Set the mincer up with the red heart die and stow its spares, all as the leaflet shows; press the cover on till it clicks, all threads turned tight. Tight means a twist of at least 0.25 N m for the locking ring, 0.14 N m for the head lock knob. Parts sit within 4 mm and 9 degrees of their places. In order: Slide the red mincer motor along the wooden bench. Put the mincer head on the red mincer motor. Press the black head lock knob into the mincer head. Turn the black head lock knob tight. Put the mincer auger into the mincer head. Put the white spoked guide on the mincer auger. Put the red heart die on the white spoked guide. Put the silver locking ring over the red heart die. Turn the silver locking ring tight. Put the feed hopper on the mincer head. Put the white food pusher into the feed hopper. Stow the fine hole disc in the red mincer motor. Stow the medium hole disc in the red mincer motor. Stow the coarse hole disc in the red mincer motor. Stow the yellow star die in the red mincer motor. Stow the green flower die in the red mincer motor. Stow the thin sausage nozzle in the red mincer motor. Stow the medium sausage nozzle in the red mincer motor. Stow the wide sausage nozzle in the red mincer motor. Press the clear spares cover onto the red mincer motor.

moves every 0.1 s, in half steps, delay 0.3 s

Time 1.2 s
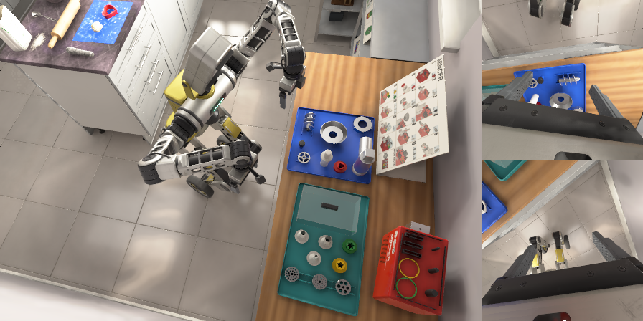C565 R484764360500600500445500417110e413721354 L529752441500600500555500584110e518712511

hold
R500498500 L500498500
R500490500e500490500 L500490500e500490500
R500480500e500478500 L500480500e500478500
R500470500e500468500 L500470500e500468500
R500462500e500462500 L500462500e500462500
R500454500e500458500 L500454500e500458500
R500446500e501456503 L500446500e499456497
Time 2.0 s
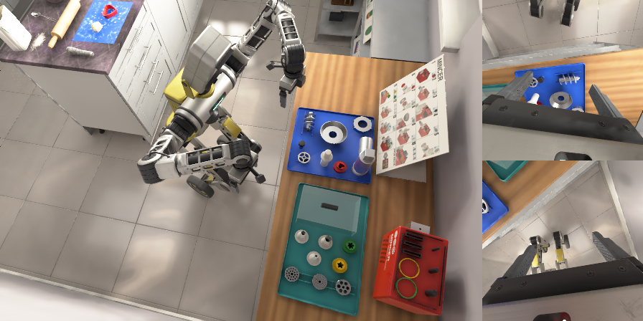C565 R484761360500600500445500417110e413719354 L529749441500600500555500584110e518709510

R500452500e501456503 L500452500e498458499
R500458500e500460500 L500460500e500460500
R500462500e500460500 L500462500e500460500
R500460500e500460500 L500458500e500460500
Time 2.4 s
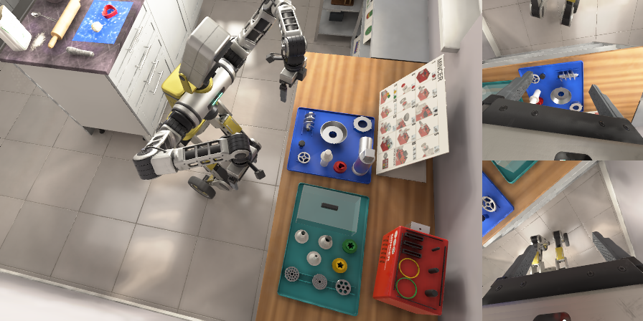C565 R484753360500600500445500417110e413710354 L529741441500600500555500584110e518700510

R500460500e500460500 L500460500e500460500
R500460500e500460500 L500460500e500460500
R500462500e500460500 L500462500e500460500
R500462500e500460500 L500462500e500460500
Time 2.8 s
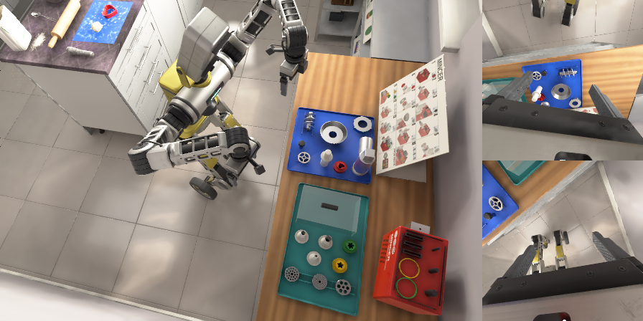C565 R484742360500600500445500417110e413701354 L529730441500600500555500584110e518692510

R500460500e500460500 L500460500e500460500
R500460500e500460500 L500460500e500460500
R500460500e500460500 L500460500e500460500
R500462500e501460498 L500462500e500460500
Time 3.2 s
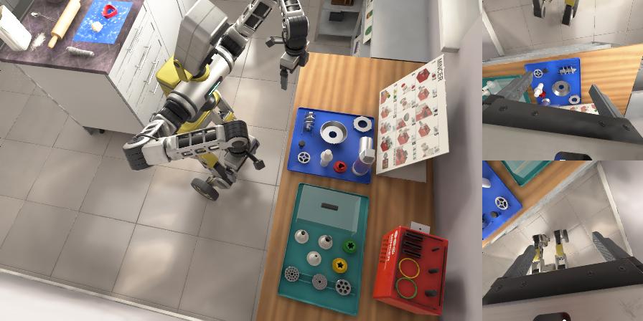C565 R484734360500600500445500417110e413692354 L529722441500600500555500584110e518683510

R500460500e501460498 L500460500e500460500
R500460500e500460500 L500460500e500460500
R500458500e500460500 L500458500e500460500
R500460500e500460500 L500460500e500460500
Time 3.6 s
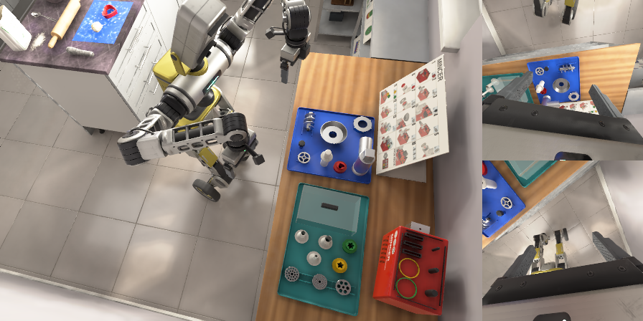C565 R484725360500600500445500417110e413683354 L529713441500600500555500584110e518674510

R500460500e500460500 L500460500e500460500
R500462500e500460500 L500462500e500460500
R500462500e500460500 L500462500e500460500
R500464500e500460500 L500464500e502460501
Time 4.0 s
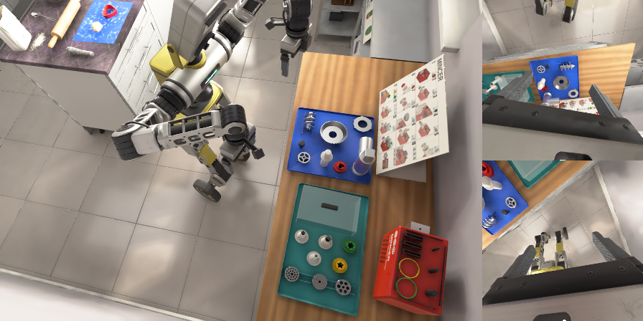C565 R484717360500600500445500417110e413674354 L529705441500600500555500584110e518665510

R500470500e499462497 L500470500e503462503
R500480500e499472497 L500480500e504472502
Le502486501
R500498500 L500498500
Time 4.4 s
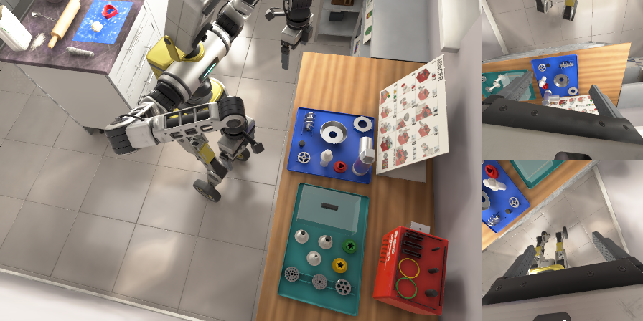C565 R484709360500600500445500417110e413666354 L529697441500600500555500584110e518657510

hold
hold
hold
hold
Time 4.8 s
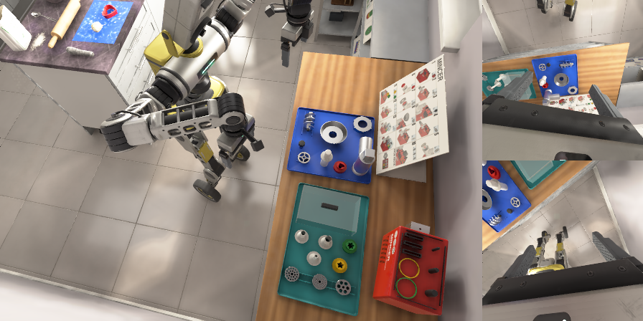C565 R484705360500600500445500417110e413662354 L529693441500600500555500584110e519653511

B500500497
B500500489
B500500479
B500500470
R498500499 L499498497 B500500461
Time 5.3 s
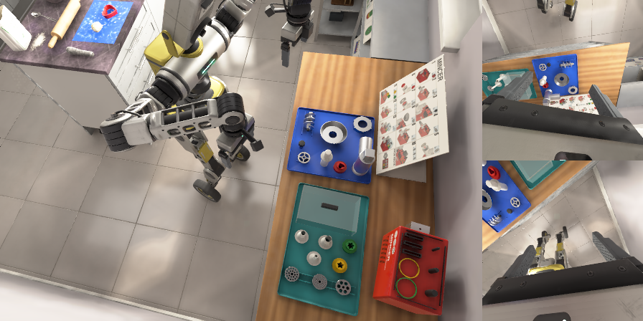C565 R483705360500600500444500417110e412662354 L529693440500600500556500583110e519653510

R498500499 B500500452
B500500444
L498500499 B500500437
R498498499 B500500431
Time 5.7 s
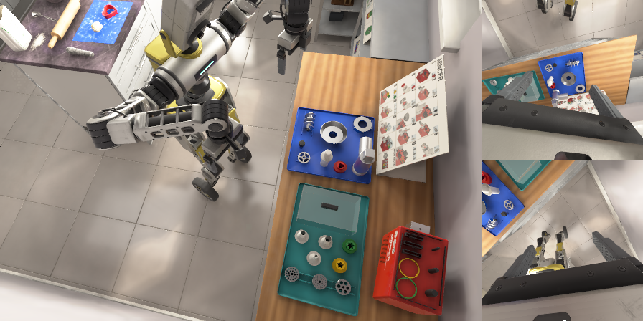C565 R472705355500600500436500423110e403662356 L526693430500600500564500577110e522653503

B500500427
B500500423
B500500421
B500500420
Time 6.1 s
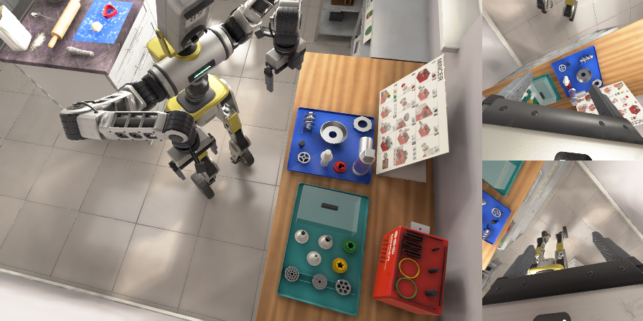C565 R450705349500600500422500437110e383662363 L518693412500600500577500563110e528653485

L500500500 B500500420
B500500420
B500500423
B500500427
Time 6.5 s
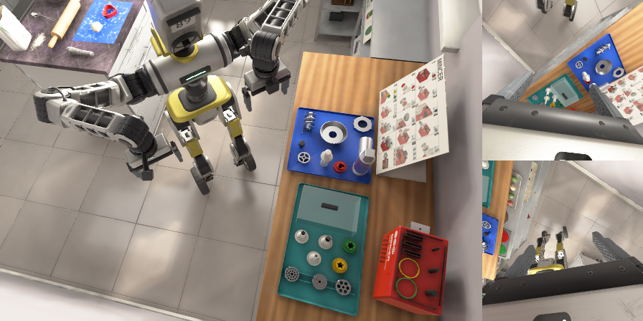C565 R422705347500600500410500457110e361662377 L503693393500600500590500543110e530653461

B500500432
B500500437
B500500444
B500500452
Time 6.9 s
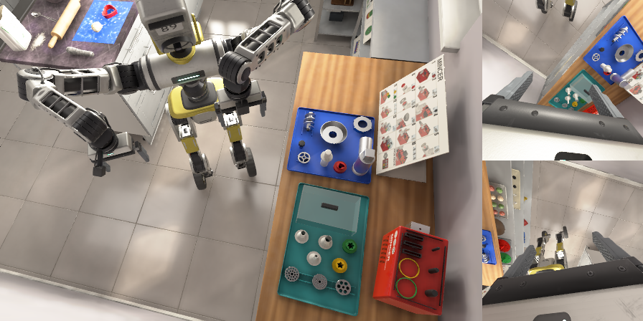C565 R396705353500600500402500479110e342662396 L485693378500600500598500521110e527653438

B500500461
R503500499 B500500470
L502500501 B500500479
B500500489
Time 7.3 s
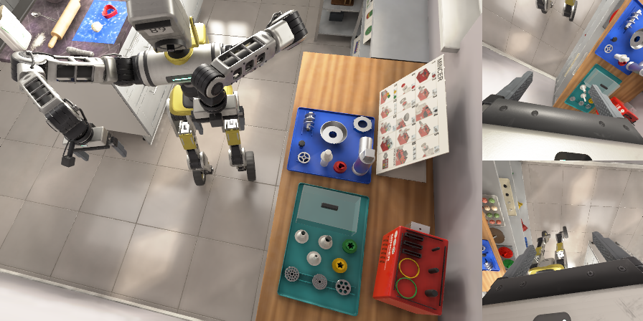C565 R378705360500600500400500495110e332662412 L470693371500600500600500505110e521653422

B502500497
L502500501 B509500502
B520500505
B531500507
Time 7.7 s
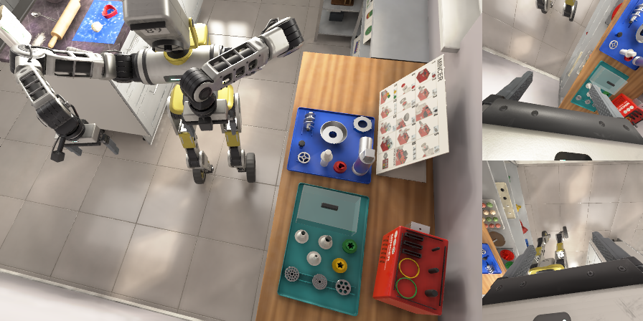C565 R373705363500600500400500501110e329662419 L465693369500600500600500500110e518653416

R501504494 B540500509
R502502496 B548501511
L501500498 B555501512
B560501514
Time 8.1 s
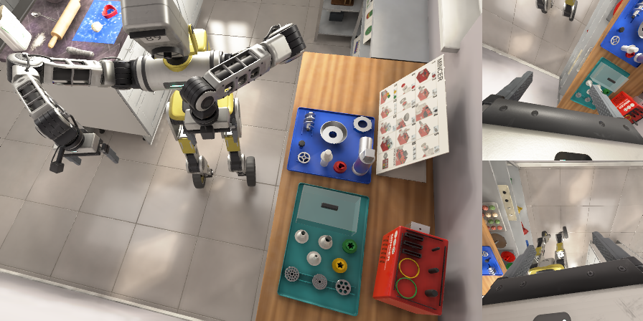C565 R374705355500600500400500499110e329662410 L467693362500600500600500501110e519653409

B564501515
B567501515
B567501515
B566501516
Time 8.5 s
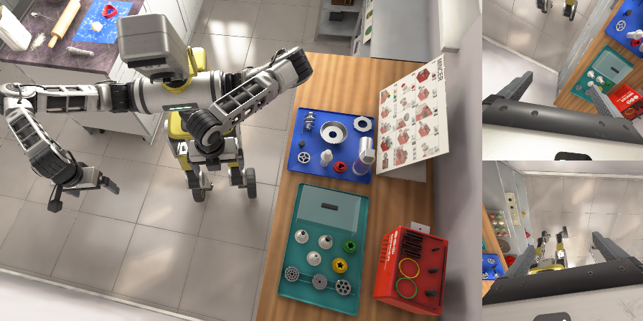C565 R380705325500600500400500495110e332662383 L472693337500600500600500505110e521653390

B563501515
B559500514
B554500512
B547500511
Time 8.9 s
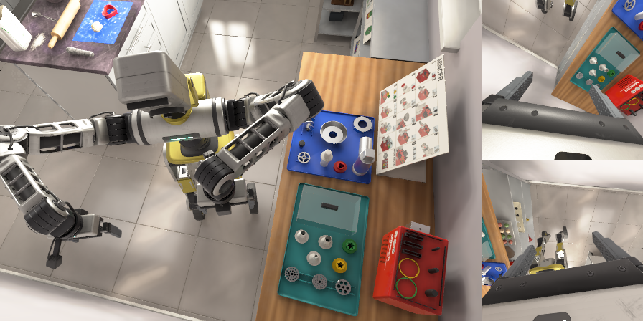C565 R387705294500600500400500490110e337662349 L478693309500600500599500510110e525653365

B538501509
B528501507
B519500504
hold
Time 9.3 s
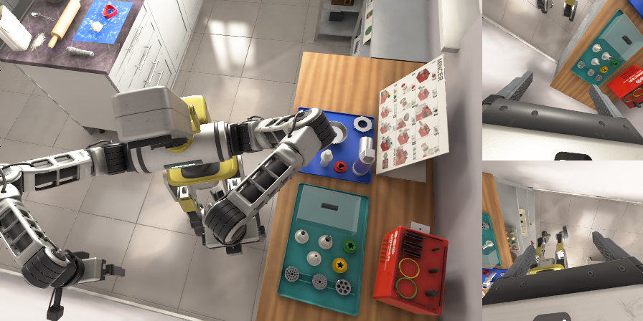C565 R393705269500600500401500487110e341662321 L484693288500600500599500514110e529653344

hold
hold
hold
hold
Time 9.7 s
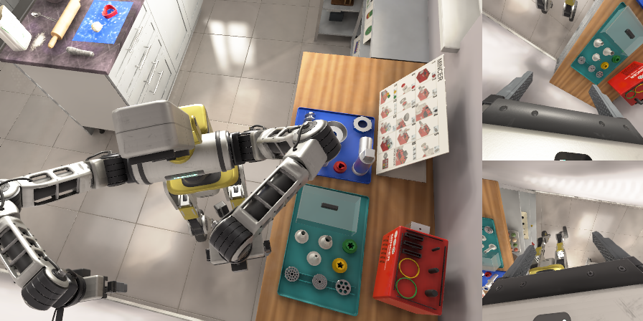C565 R395705262500600500401500486110e344662311 L486693282500600500599500515110e531653337

hold
hold
hold
hold
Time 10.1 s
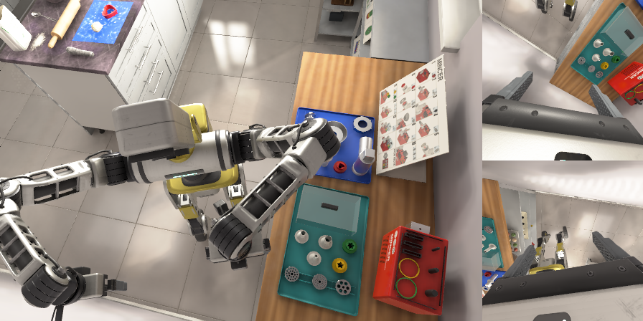C565 R395705263500600500401500486110e343662312 L486693283500600500599500515110e531653337

L528492497498494505500
L558482497496486514500
L584486498495478522500
L598498496494472524494
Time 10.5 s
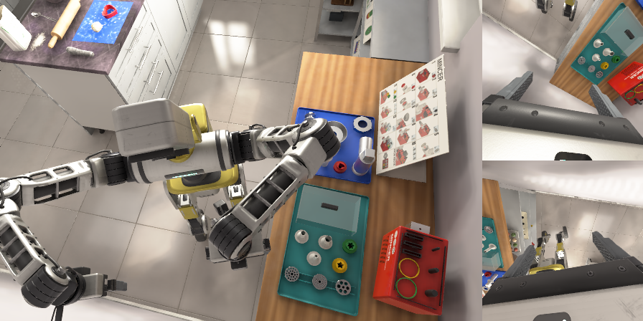C565 R395705263500600500401500486110e343662312 L486693283500600500599500515110e531653337

L605506496496468524500
L606510499496466524496
L604514503498462523500
L603514504501460522500
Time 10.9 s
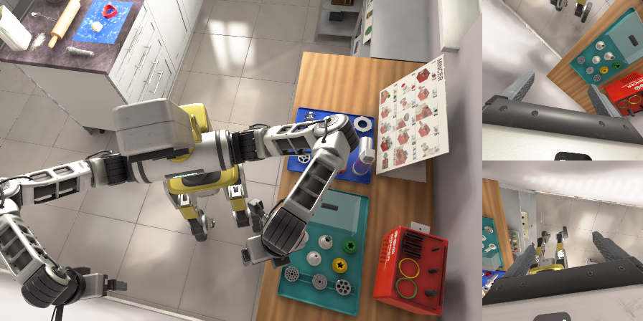C565 R395705263500600500401500486110e343662312 L505691282484599494593517532104e544660344

L603516504501458522500e544562528
L605520505501456522494e539562531
L605522510504454521500e529550533
L604524513506452520500
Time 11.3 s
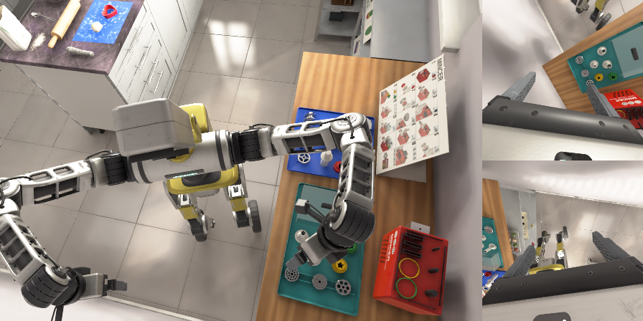C565 R395705263500600500401500486110e343662312 L528694282469594487576533556100e557672352

L603526515509450519500
L605530516510448517494
L603534520512446516500
L602536521512444516500
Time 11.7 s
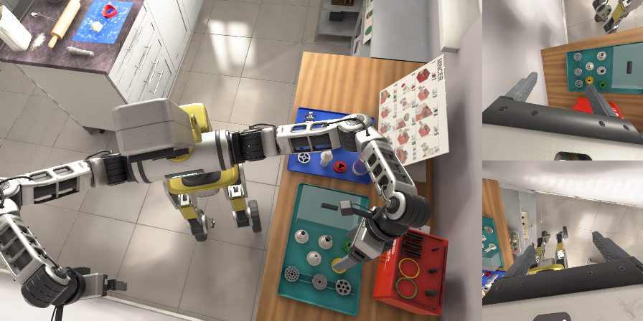C565 R395705263500600500401500486110e343662312 L551699285460589477545541579094e564684359

L600538525513444515500
L600542527517444512500
L598546531517442510500
L595548533518442508492
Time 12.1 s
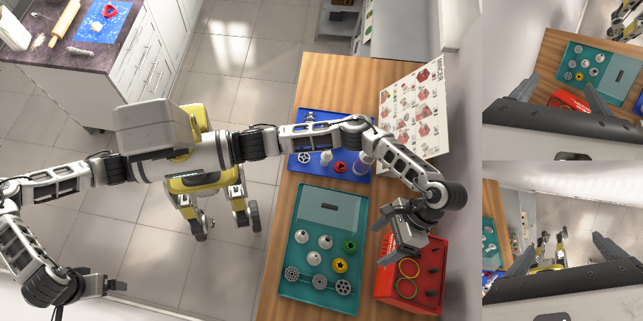C565 R395705263500600500401500486110e343662312 L571705288460586469509537592088e566692363

L594552535520442509500
L591556536521442507500
L586562538520444504500
L582568541521446503500
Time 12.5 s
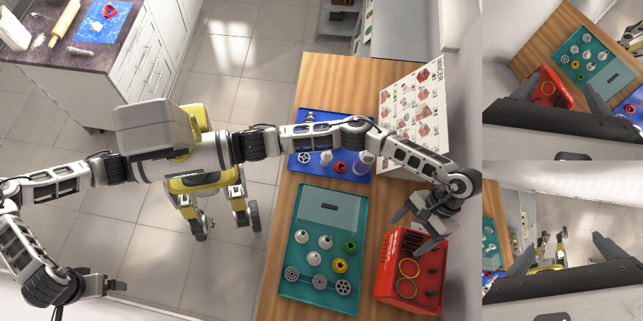C565 R395705263500600500401500486110e343662312 L594716296468587464460522589080e567696365

L577574543520448500500
L572578541520450500500
L564586539518456499500
L553592534516462498500
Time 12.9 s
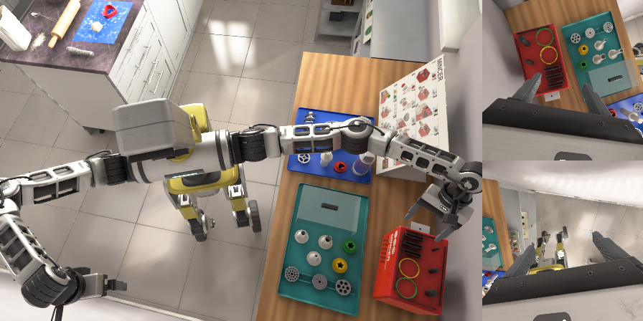C565 R395705263500600500401500486110e343662312 L613730305479592467426507567080e568698364

L542596528512470499500
L532594521508478497500
L518576513505486498500
L508552506
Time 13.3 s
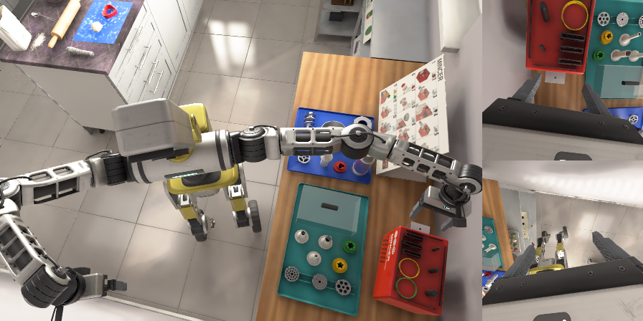C565 R395705263500600500401500486110e343662312 L626750313488596473409500541080e568702362

L502526501
L500510500
hold
hold
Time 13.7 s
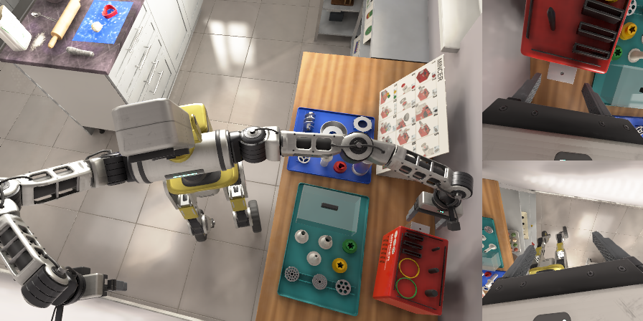C565 R395705263500600500401500486110e343662312 L629764316491597476406499533080e568707359

L501500498
hold
hold
hold
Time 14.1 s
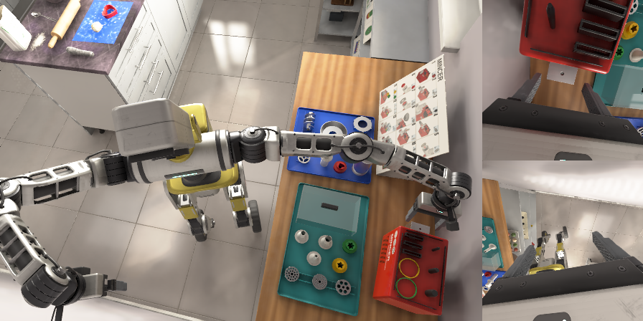C565 R395705263500600500401500486110e343662312 L629765316491597475406500533080e568707359

L498520495
L499540488
L500548485
L498546484
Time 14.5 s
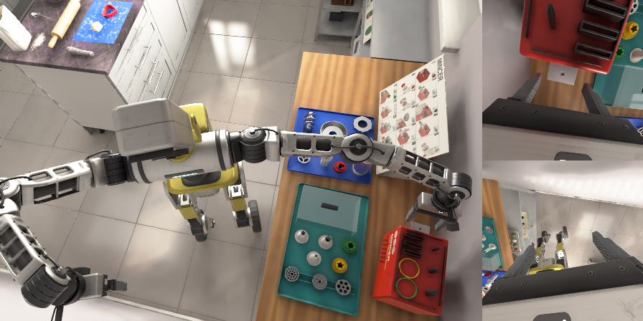C565 R395705263500600500401500486110e343662312 L629765316491597475406500533080e568707359

L498536490
L498524495
hold
L501504498
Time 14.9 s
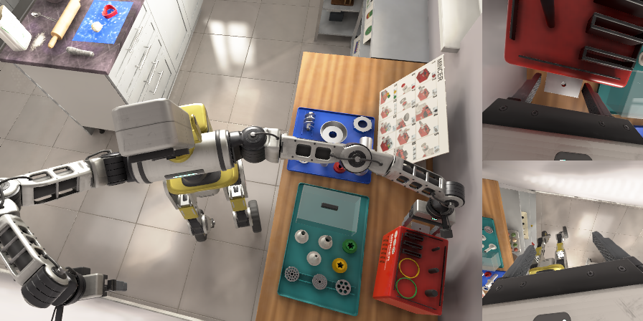C565 R395705263500600500401500486110e343662312 L629776312491597476406500533080e568711354

hold
L500500500500500500460
L500498500500500500460
L499500502500500500460
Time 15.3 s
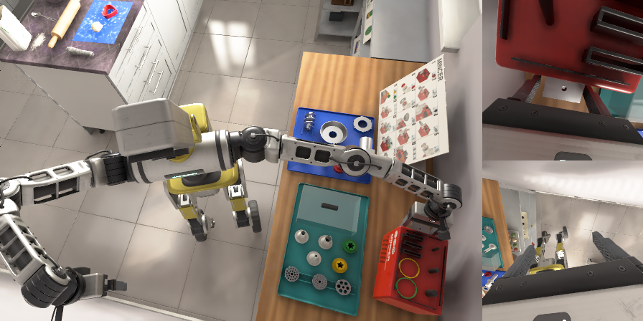C565 R395705263500600500401500486110e343662312 L629778312491597475406500533080e567713352

L500500500500500500490
L500500500500500500490
L500500500500500500490
hold
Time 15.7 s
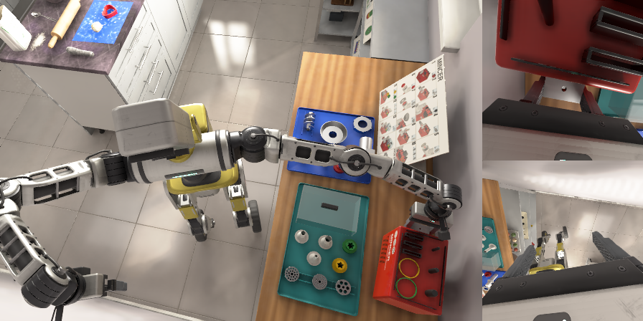C565 R395705263500600500401500486110e343662312 L629778312491597475406500533058e567713352

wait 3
L495500502500494500500
L487498501500490500500
L481500498500484500500
L480498496500482500500
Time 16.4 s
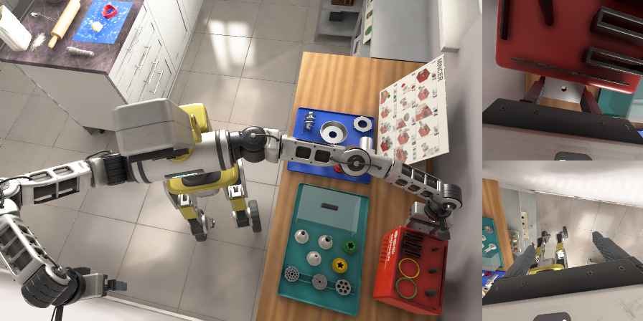C565 R395705263500600500401500486110e343662312 L629778312491597475406500533058e567713352

L480498491500480500500
L482498487498480499500
L481498485497478501500
L481498483497478501500
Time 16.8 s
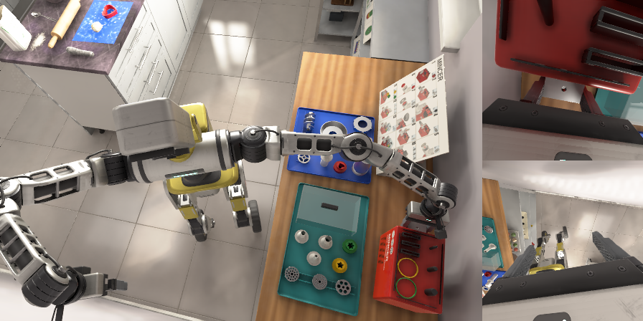C565 R395705263500600500401500486110e343662312 L626778313493597476404500528058e569710362

L480498482497476501500
L479498479497476501500
L479498478497474501500
L480498476496474500500
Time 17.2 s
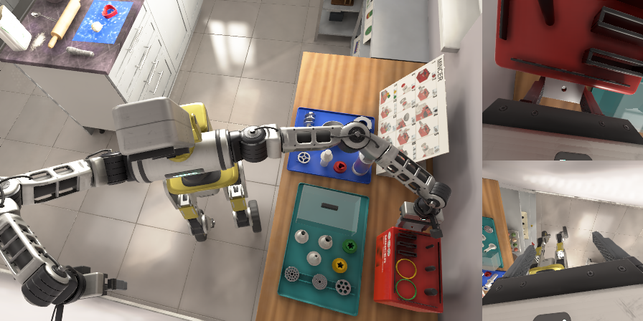C565 R395705263500600500401500486110e343662312 L622778314495597476402500520058e569711370

L481498474496474500500
L481498474497474501500
L483496475498474499500
L483496475496476498500
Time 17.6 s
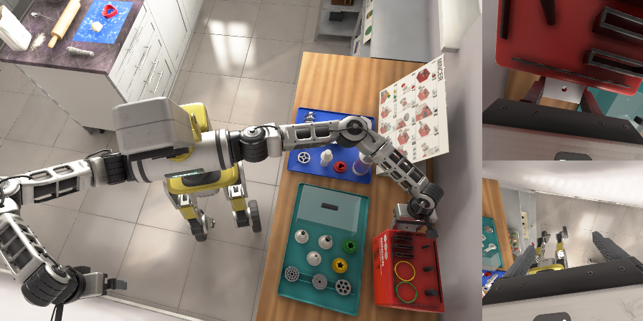C565 R395705263500600500401500486110e343662312 L618778313497597476401500511058e568712376

L481496474494478499500
L484496473493480497500
L489496475495484498500
hold
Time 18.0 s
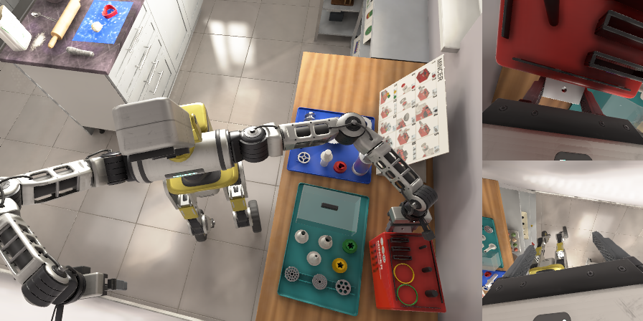C565 R395705263500600500401500486110e343662312 L614778312499597477400499499059e568713379

hold
L503496479
hold
L504496480496488498500
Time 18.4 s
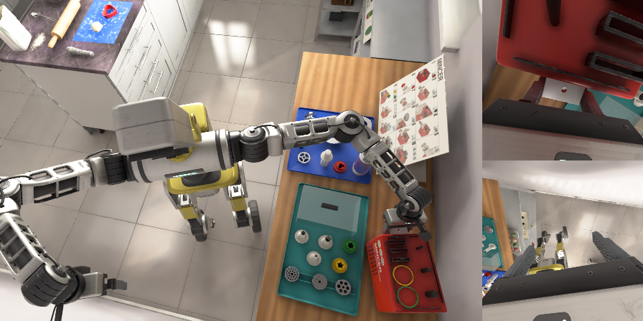C565 R395705263500600500401500486110e343662312 L611778311501597476400499493059e567714381

L505496478496484498500
L508496477496480498500
L510496478495478496500
L512496479494478495500
L513496480494478495500
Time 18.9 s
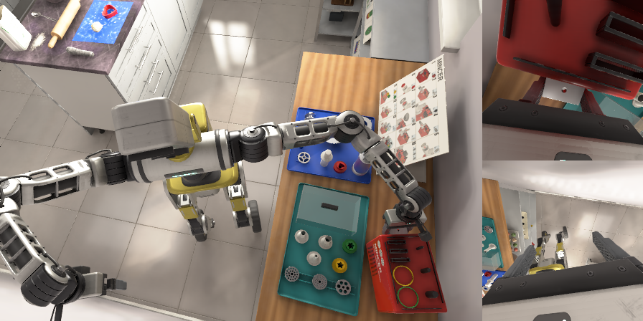C565 R395705263500600500401500486110e343662312 L611778311501597477400499491060e567714381

hold
hold
L511496485494488495500
L509498489494496495500
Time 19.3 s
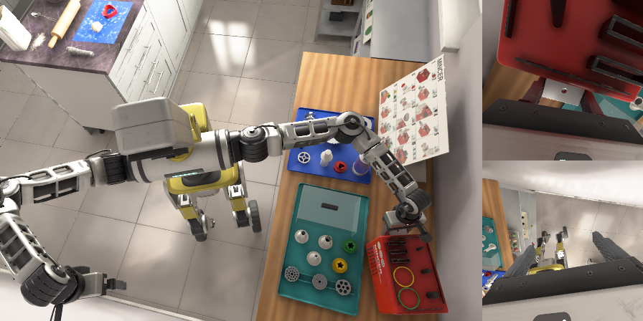C565 R395705263500600500401500486110e343662312 L610778310501597477401498487060e568714380

L506498492494502495500
L502500495495510496500
L502500496497512497500
L500500500499510497521
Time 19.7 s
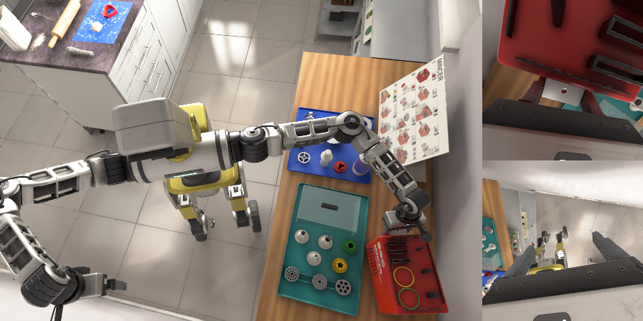C565 R395705263500600500401500486110e343662312 L610778310502597476401499487060e568714380

hold
hold
hold
L500500500500502500500
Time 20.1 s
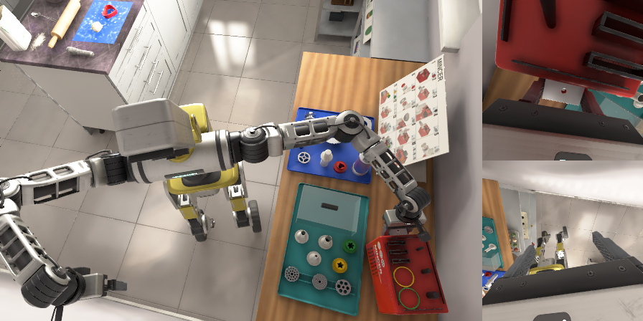C565 R395705263500600500401500486110e343662312 L610778310501597474400499494076e567714382

hold
hold
L500472509
L499440517498500499500
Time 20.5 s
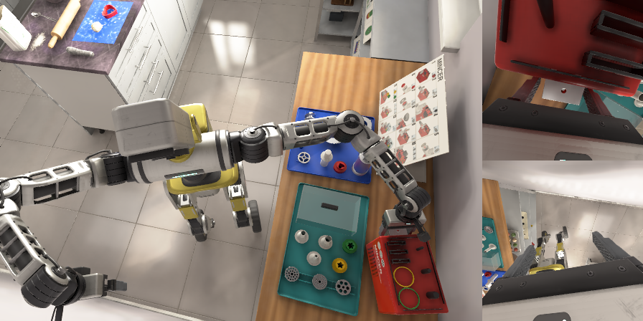C565 R395705263500600500401500486110e343662312 L610778310501597474400500495080e567714382

L493420525490504502500
L488416532478510505500
L481434533461516509500
L475456532448522509500
